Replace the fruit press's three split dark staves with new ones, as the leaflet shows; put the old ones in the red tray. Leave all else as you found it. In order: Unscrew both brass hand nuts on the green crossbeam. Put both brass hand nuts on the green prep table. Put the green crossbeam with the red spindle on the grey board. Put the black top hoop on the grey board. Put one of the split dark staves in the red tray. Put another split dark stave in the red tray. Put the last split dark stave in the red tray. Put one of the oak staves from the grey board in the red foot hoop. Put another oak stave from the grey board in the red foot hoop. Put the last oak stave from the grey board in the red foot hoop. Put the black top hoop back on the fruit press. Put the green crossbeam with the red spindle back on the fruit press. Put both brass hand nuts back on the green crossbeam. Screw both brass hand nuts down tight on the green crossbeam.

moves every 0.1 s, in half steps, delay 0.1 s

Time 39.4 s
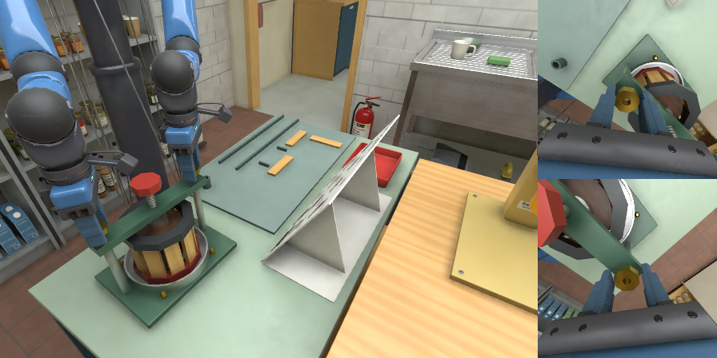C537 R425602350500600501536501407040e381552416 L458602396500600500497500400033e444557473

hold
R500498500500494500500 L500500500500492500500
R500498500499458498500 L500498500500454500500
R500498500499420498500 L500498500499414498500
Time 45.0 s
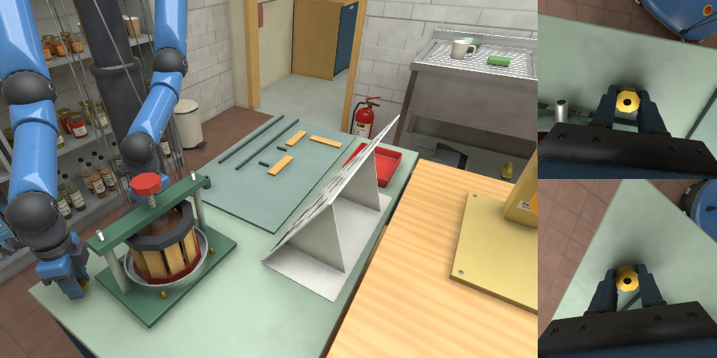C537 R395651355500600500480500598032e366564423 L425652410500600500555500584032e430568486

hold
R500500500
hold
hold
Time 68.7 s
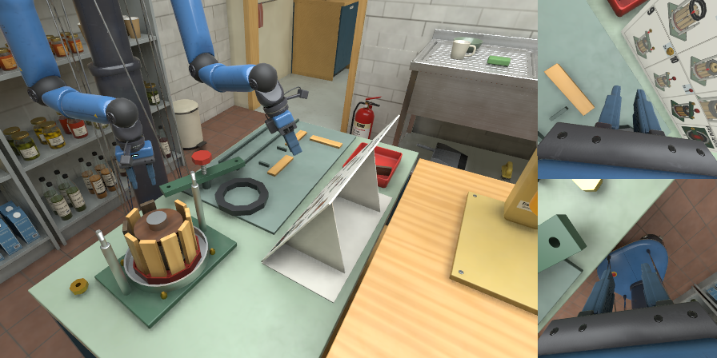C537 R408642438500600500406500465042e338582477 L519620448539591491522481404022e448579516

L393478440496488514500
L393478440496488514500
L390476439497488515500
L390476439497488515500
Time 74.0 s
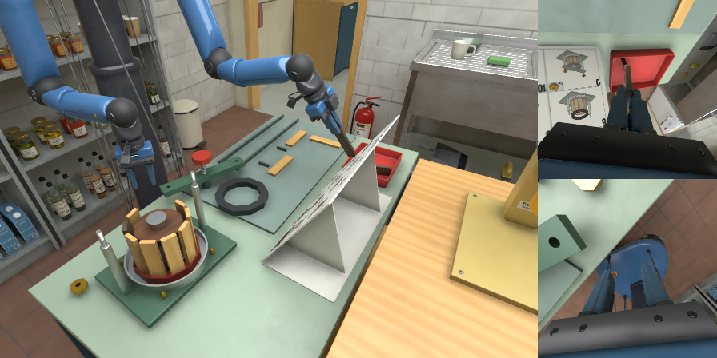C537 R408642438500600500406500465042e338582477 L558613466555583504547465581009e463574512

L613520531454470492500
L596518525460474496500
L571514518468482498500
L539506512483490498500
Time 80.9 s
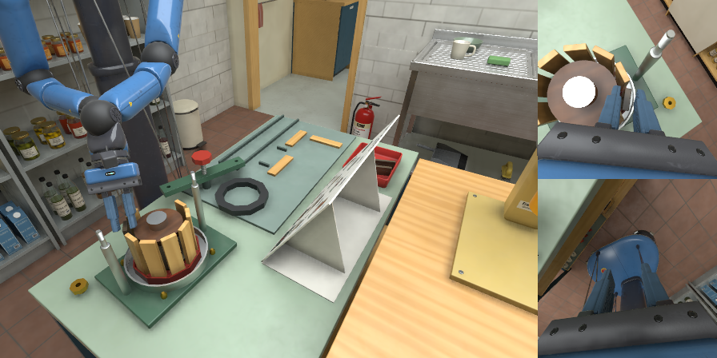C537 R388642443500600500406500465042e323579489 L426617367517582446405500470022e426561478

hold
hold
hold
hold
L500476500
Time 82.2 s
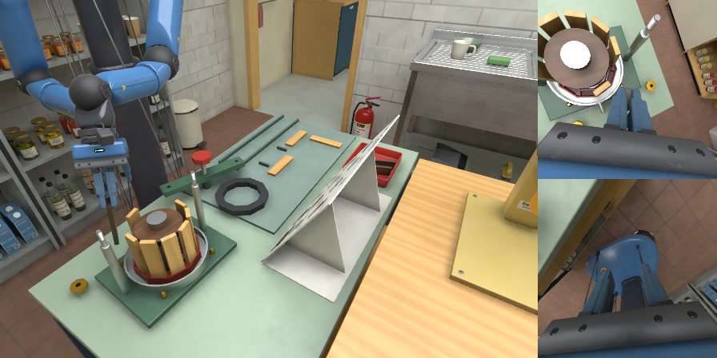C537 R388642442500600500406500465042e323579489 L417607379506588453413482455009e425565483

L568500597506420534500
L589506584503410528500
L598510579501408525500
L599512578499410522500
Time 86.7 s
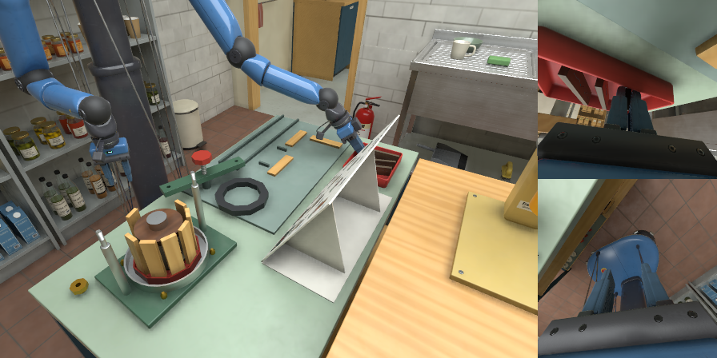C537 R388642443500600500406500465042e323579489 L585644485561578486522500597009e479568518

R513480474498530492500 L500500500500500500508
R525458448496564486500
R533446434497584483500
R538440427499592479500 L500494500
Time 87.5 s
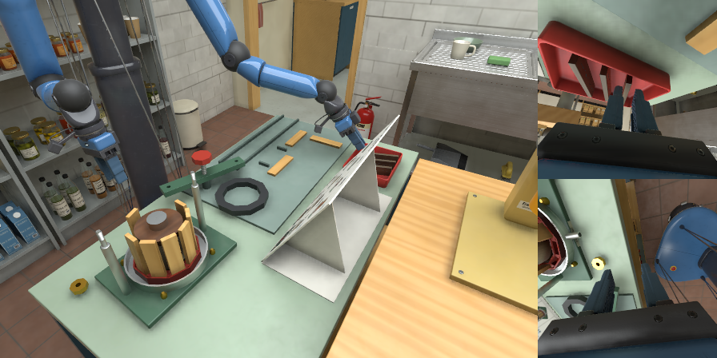C537 R400622418521597491426522564042e335581483 L581637485560579486526498597017e474571520

R537436425515592470500 L409492484541558515540
R539436424518592468500 L397504479548570518527
R538436422522590466500 L392508478546576519500
R537438425525586464500 L390506479543580521500
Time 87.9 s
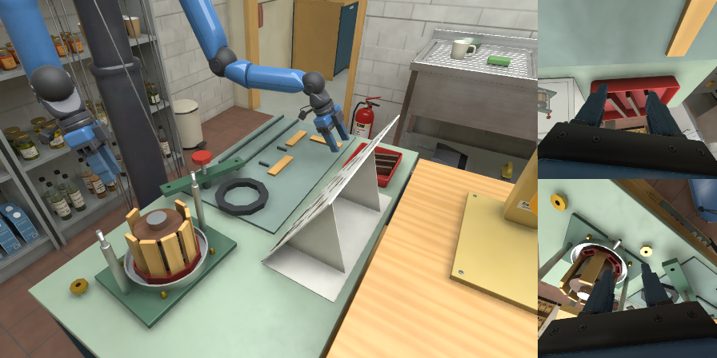C537 R409607401534592483492521598042e345582473 L560635481544589490567475570058e464576521

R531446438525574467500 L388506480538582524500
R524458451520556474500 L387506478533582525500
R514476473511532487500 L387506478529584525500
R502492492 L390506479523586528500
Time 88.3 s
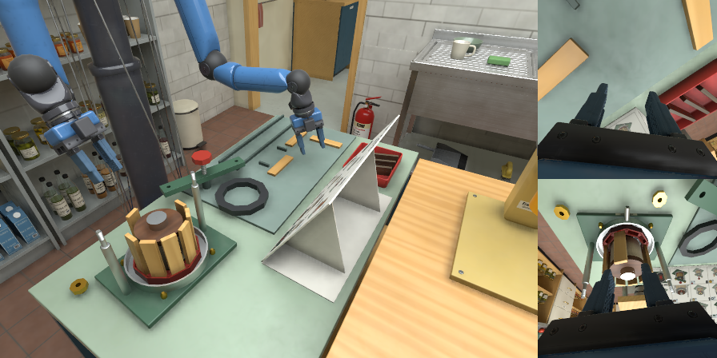C537 R415597388544587478543501590042e351581462 L536636477523597494597478510058e455579522

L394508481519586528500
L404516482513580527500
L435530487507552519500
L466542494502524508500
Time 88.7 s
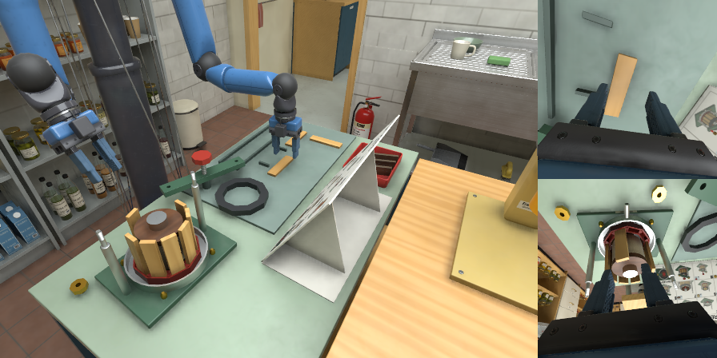C537 R415596388544587478545500589042e352581462 L514639473502600500587498451058e450580522

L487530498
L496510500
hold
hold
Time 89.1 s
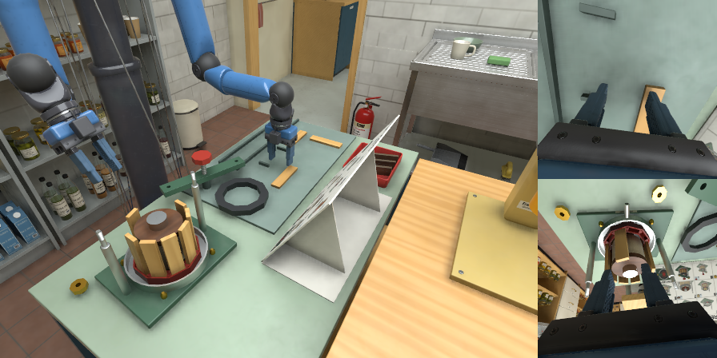C537 R415596388544587478545500589042e352581462 L512644473501600500584500446058e449580522

hold
hold
L516500476501498502500
L532500456
R502500499 L535502454500498500500
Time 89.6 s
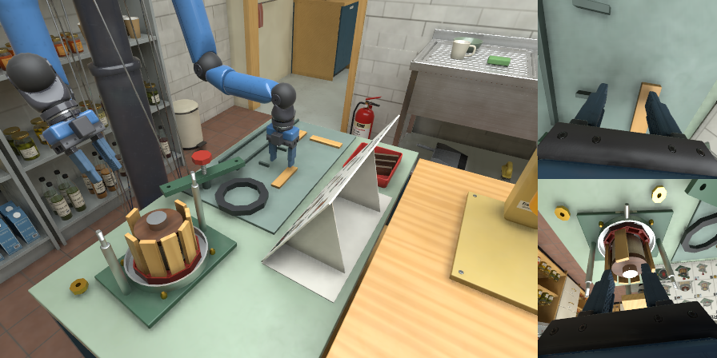C537 R415596388544587478545500589042e352581462 L514644469500600500584500447058e451579521

L527510463
L514522480
L503530494
L500518500
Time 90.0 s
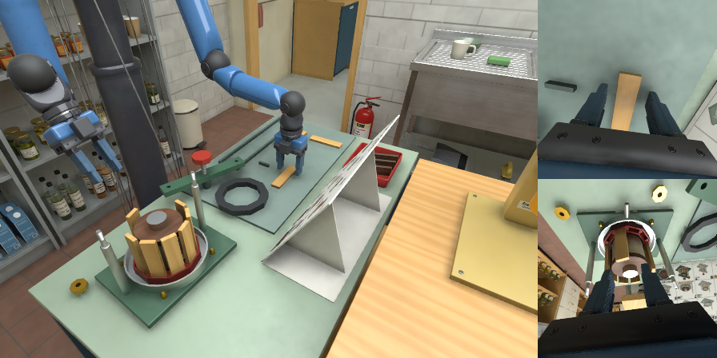C537 R415597387544587478545500589042e352581462 L519648463500600501585501447058e458576514

L498504501
hold
L500500500498498501462
hold
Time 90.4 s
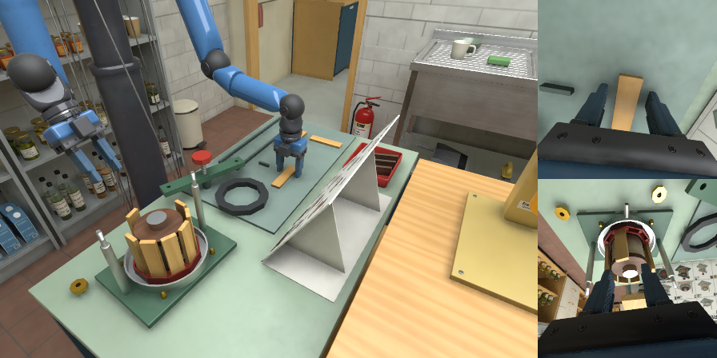C537 R415596388544587478545500589042e352581462 L519650463500600500585500447058e459576513

L500500500500500500500
hold
hold
hold
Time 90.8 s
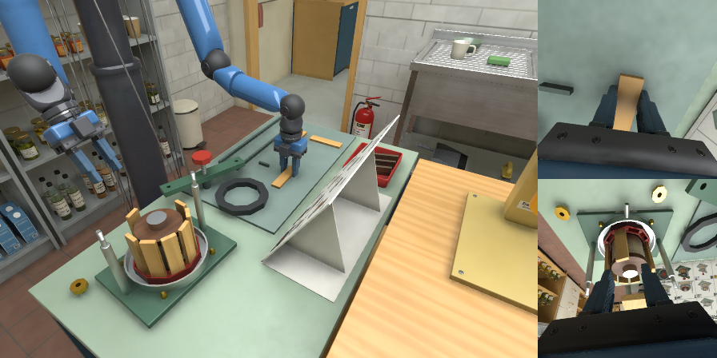C537 R415596388544587478545500589042e352581462 L519650463500600500585500448031e459576513

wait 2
R531500521512492500488 L497468499
R564500541522484501500 L489440493496500500500
R585500554530478503500 L467440471479498503500
R597500562535474505500 L442450448460494507500
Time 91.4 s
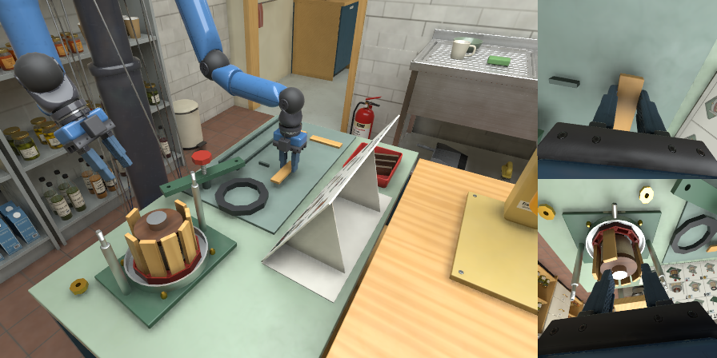C537 R422597392545588487539493592042e355580458 L518643462500600498585499448031e457577515

R602498563542468505500 L425458432448492510500
R604496562545466506500 L414462425442492511500
R603496553541474506500 L410462423440494512500
R601498545534484503500 L410458423440494512500
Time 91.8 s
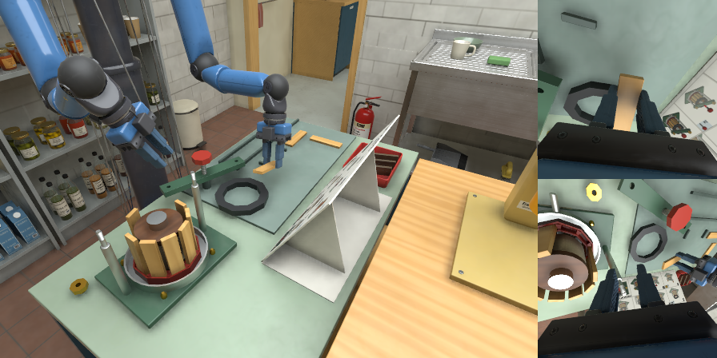C537 R445597405539589525519466592030e371574445 L502633448495593463588487455031e446581523

R588498534526490501500 L411456424440494512500
R566500526519496501500 L415458430441494514500
R536500514 L427462443450494513500
R511500503502500499500 L444470456462496511500
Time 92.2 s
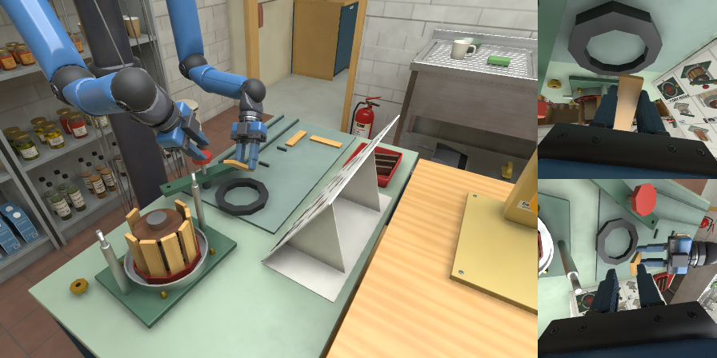C537 R464597413534582546512448584030e385565438 L483624432490568427592478467031e434582533

L470482476478498506500
R499498498 L490494492
hold
hold
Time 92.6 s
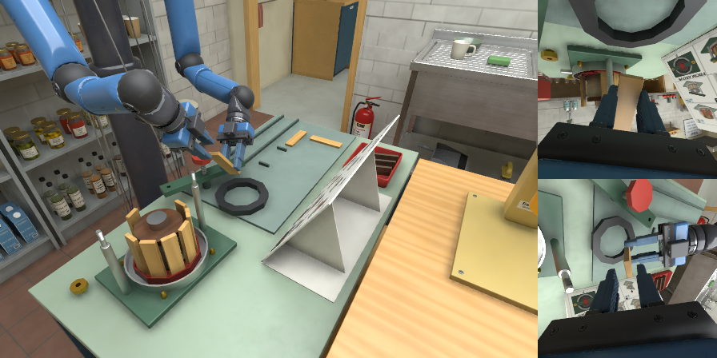C537 R465597414534581547512447584030e386564438 L475620426488553416593477473031e431582537

R507512508
R511524515500498500500
R513528518
R511524515
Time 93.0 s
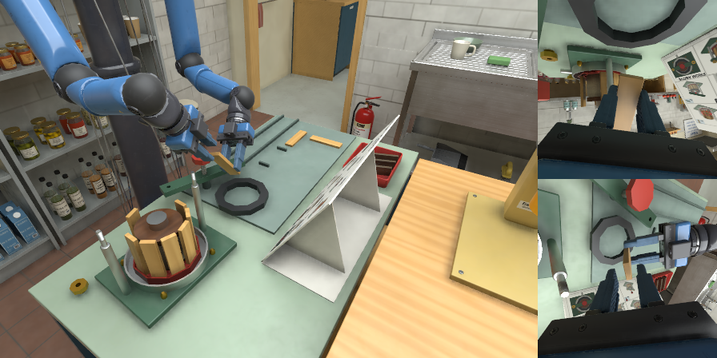C537 R467600415534581547511447584030e386564439 L475620426488553416594478473031e431582537

R505514509
R502504503
hold
R500500500500500500477
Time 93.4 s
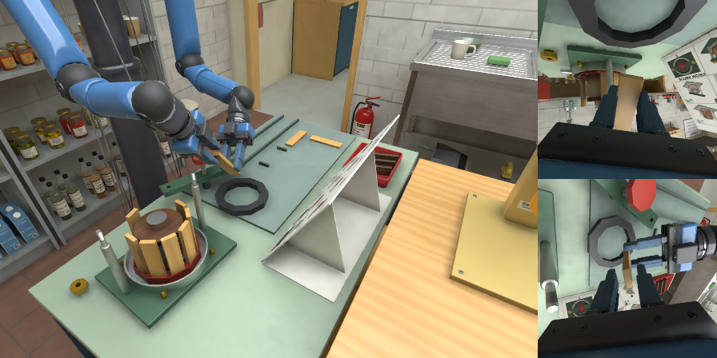C537 R468603417534581547511447584030e386564440 L475620426488553416594478473031e431582537

hold
hold
hold
hold
hold
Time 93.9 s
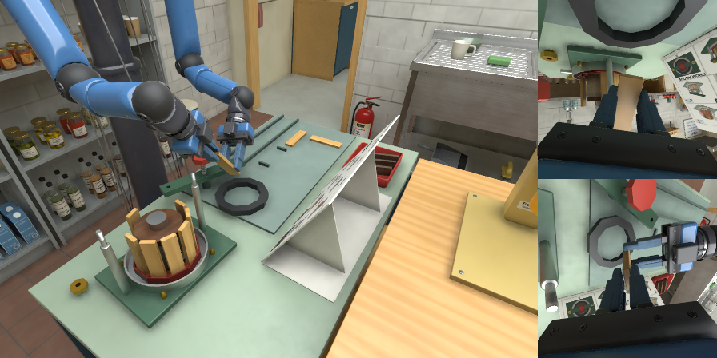C537 R468603417534581547511447584010e386564440 L475620426488553416594478473031e431582537

hold
hold
R498498501500500500497
hold
hold
R500500500
hold
hold
L500500500500500500524
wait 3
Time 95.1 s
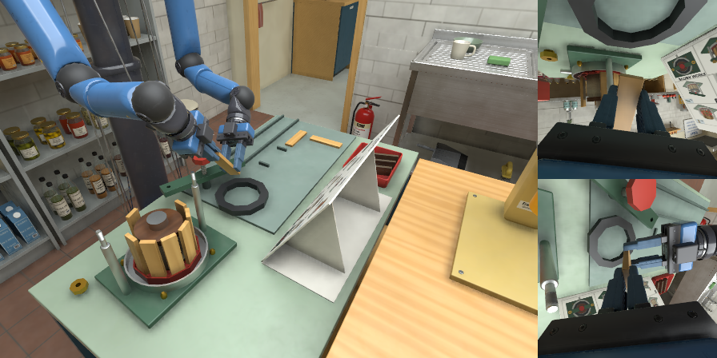C537 R468603417534581547511447584009e386564440 L475620426488553416594477473031e431582537

hold
hold
hold
hold
L501496506
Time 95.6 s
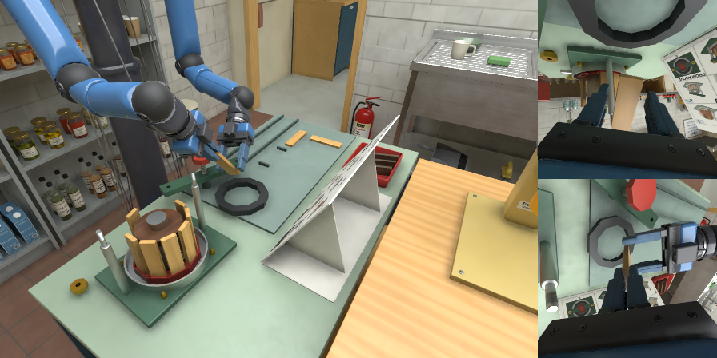C537 R468603417534581547511447584009e386564440 L475620426488553416594477473055e431582537

L506484529
R495500499498500501500 L513476557502502499503
R471512482485498506500 L532490581514502496500
R444526463469496511500 L551512598528502493500
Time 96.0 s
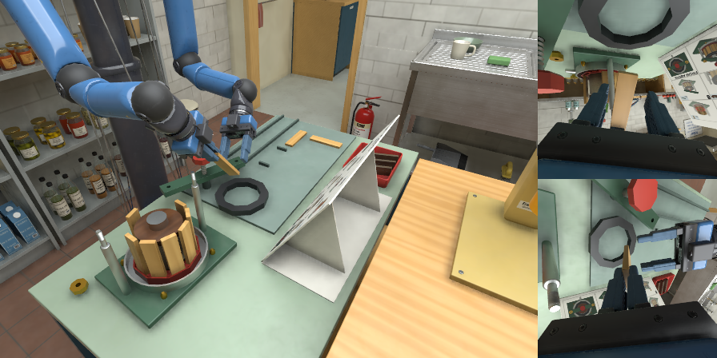C537 R467604416533583545511449585009e386564440 L478617435488555417593477471055e429582540

R420528454455488515500 L561524603536504490500
R405522449446482518500 L565530606538504489500
R410516442443480522500 L566530608539504491500
R424512438450484522500 L567530609537504492500
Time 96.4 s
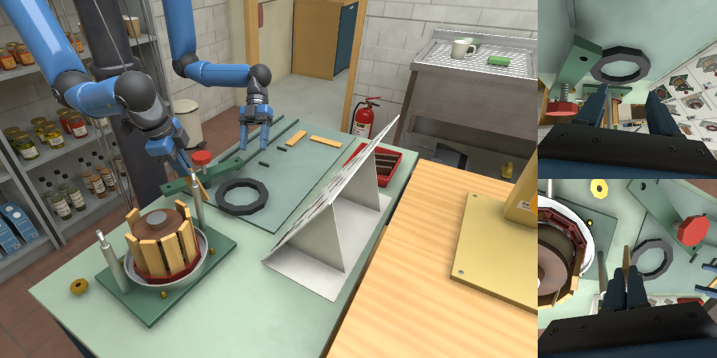C537 R449609406519597515507483598009e379571445 L491623458491575434591479464058e428582538

R451508445470490516500 L567530609537504492500
R478506455486496508500 L567528609539506491500
R495506459495498503500 L567528609540506493500
R498506462 L568528611540506493500
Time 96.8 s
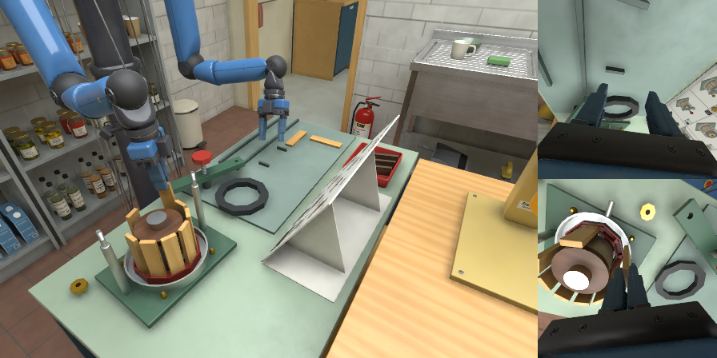C537 R440611395509600497501503600009e375573447 L506629482494590458588485455058e434582535

R498504478 L568526611540506493500
L565524610540504493500
L564526609538504494500
R501498502 L559530600535506493500
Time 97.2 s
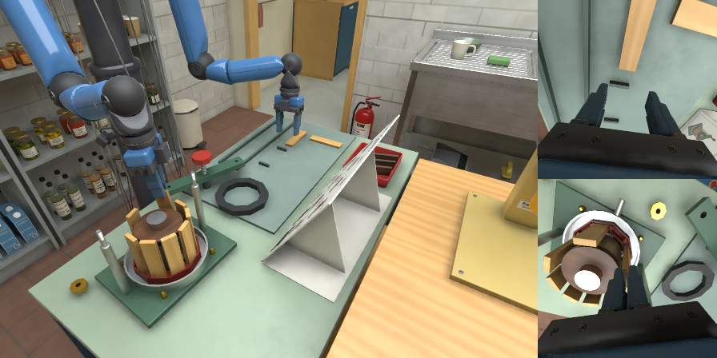C537 R440612390509600497500503600009e376571445 L520635506497599485586495449058e443582533

L540540567525504495500
L519548533512502497500
L508532514
hold
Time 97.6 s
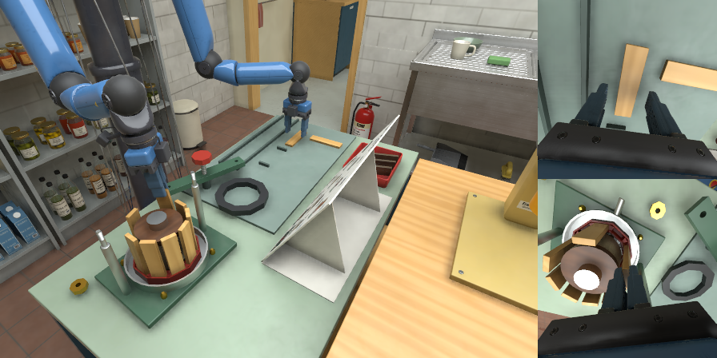C537 R440612391509600497500503600009e376571445 L528644519499600499584500446058e449581532

L500500500
hold
hold
hold
R500504500 L503510501
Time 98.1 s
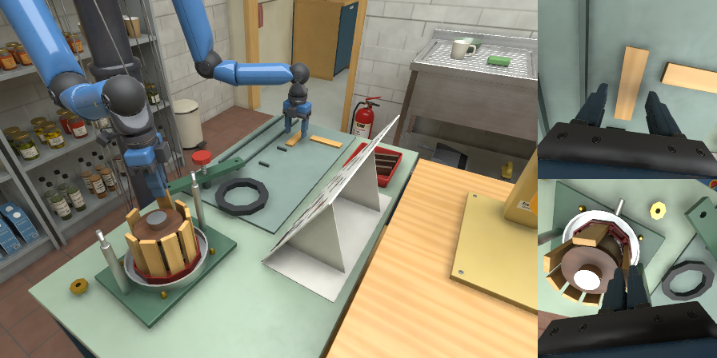C537 R440612391509600497500503600009e376571445 L528644519500600500584500446058e449581532

R499510498501502497500 L504520502
R498510501 L504524502
R498506501500500500500 L504522502500500500462
R498502501 L501512502
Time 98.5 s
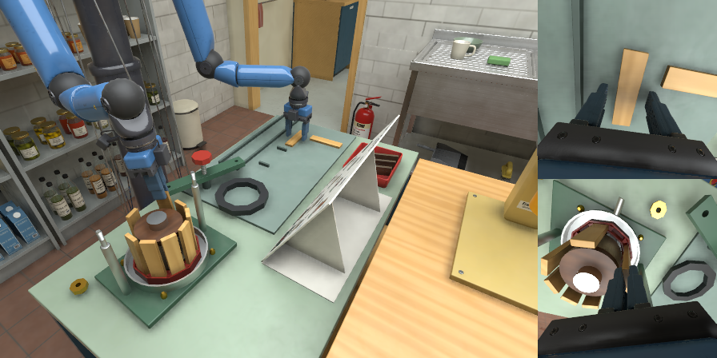C537 R440613390510599497501503600009e376572445 L529648519500600500584500446058e450581532

R496502500
R493502500
R493502500
R499502498501500506500
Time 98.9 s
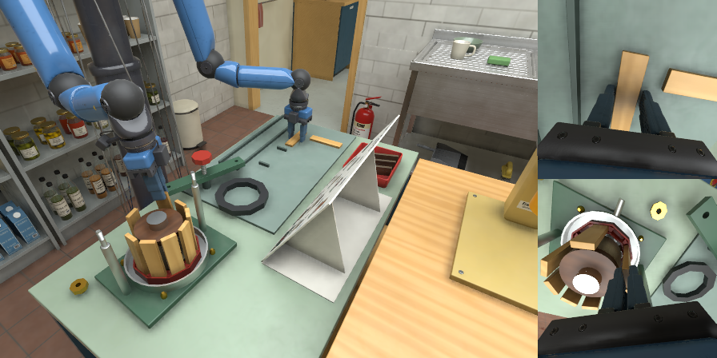C537 R439614390510599497501503600009e375572445 L529650519500600500584500446032e451580532

R507502496503500510500
R511502496504500511500 L500500500
R512504497504500511500
R509506499
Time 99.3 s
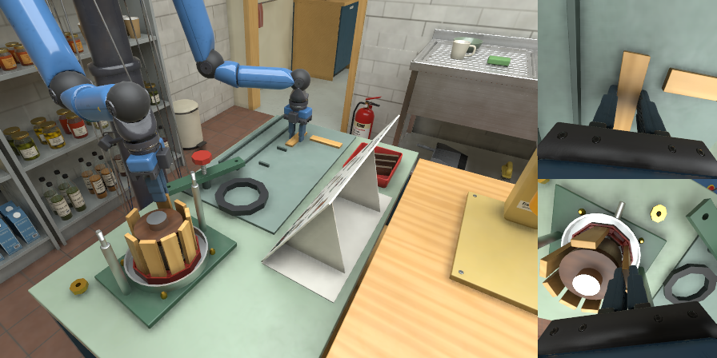C537 R440615390504600499501501600009e379570443 L529650519500600500584500446031e451580532

R504510500501500502500
hold
hold
hold
